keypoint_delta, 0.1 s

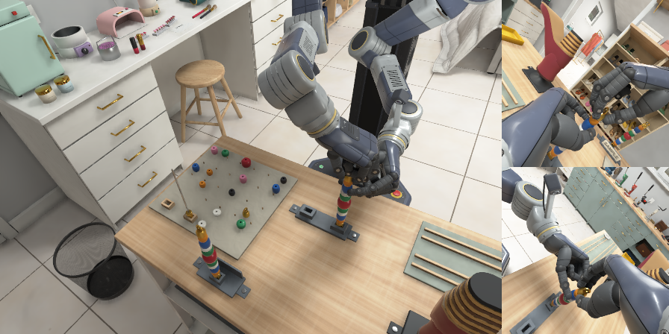R 145 459 419, 0 100 0, 98 0 -21, 10, tips 15 34 124, 24 58 125, 6 60 125, -10 40 64, -21 39 58. L 151 497 421, -93 18 -32, -32 0 95, 5, tips 16 -33 124, 16 -62 125, 7 -45 63, -10 -43 56, -22 -41 51. Base. Camera 652, -7 71 70, 100 9 0

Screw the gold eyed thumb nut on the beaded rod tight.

R501500501509499499488500498t501509497i499495499m500496498r500500497l501501497 L500500500502500495499500505t500486495i502513496m500500500r500501500l501501500 B500500500
